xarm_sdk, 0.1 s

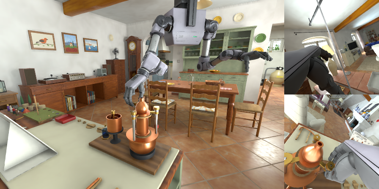R 495 -519 263, 0 0 -100, 36 -93 0, 30, tips 14 24 124, 22 69 125, 5 69 125, -11 40 61, -27 38 55. L 457 249 426, 66 -26 -71, -75 -13 -65, 96, tips 15 12 123, 26 -105 124, 5 -106 125, -16 -106 122, -40 -102 103. Base. Camera 1130 -641 467, -94 23 -25, 24 97 -1
right.set_servo_cartesian([494.7, -519.0, 262.7, -180.0, 0.2, 21.0])
right.set_gripper_position(265)
right.move_thumb(14.1, 24.1, 124.4)
right.move_index(22.4, 68.9, 125.1)
right.move_middle(5.0, 69.0, 125.2)
right.move_ring(-11.4, 40.2, 61.0)
right.move_little(-27.2, 37.9, 55.0)
left.set_servo_cartesian([456.6, 248.9, 426.2, -137.4, -16.4, -94.7])
left.set_gripper_position(850)
left.move_thumb(15.0, 12.0, 123.1)
left.move_index(25.9, -105.4, 124.4)
left.move_middle(5.0, -106.2, 125.3)
left.move_ring(-16.1, -106.3, 121.7)
left.move_little(-39.7, -102.0, 103.2)
base.move(0.0, 0.0, 0.0)

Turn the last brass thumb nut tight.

right.set_servo_cartesian([495.2, -519.2, 263.4, -180.0, -0.4, 51.0])
right.set_gripper_position(191)
right.move_thumb(15.2, 29.7, 124.5)
right.move_index(22.4, 65.3, 125.1)
right.move_middle(5.0, 64.5, 125.2)
right.move_ring(-11.5, 39.9, 65.9)
right.move_little(-27.4, 37.5, 59.6)
left.set_servo_cartesian([456.6, 248.6, 426.2, -137.4, -16.4, -94.7])
